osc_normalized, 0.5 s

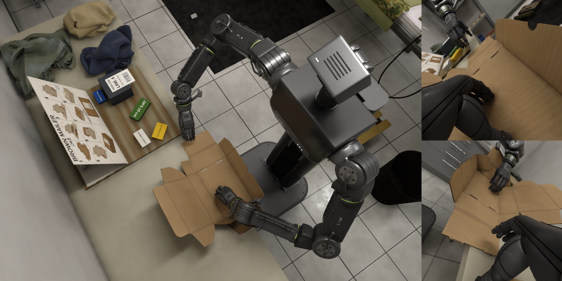R 345 -311 870, 2 5 -100, 33 94 6, 81, tips 13 -10 103, 18 88 105, 4 88 105, -11 89 102, -24 87 86. L 363 29 835, 2 0 -100, -4 100 0, 60, tips 13 -3 104, 17 -75 106, 4 -77 105, -10 -77 102, -23 -78 91. Base. Camera 596 178 2189, -21 -28 -94, -85 53 3

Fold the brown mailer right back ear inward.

[0.000, 0.000, 0.000, 0.000, 0.000, 0.000, -1.00, 0.000, 0.000, 0.000, 0.000, 0.000, 0.000, 0.000, 0.000, 0.000, 0.000, 0.000, 0.000, 0.000, 0.000, 0.000, 0.000, 0.000, 0.000, 0.000, 0.000, 0.000, -0.18, 0.000, 0.000, 0.000, -0.002, -0.011, -0.005, -0.006, 0.033, -0.001, 0.000, 0.000, 0.000, 0.000, 0.000, 0.000, 0.000, 0.000, 0.000]
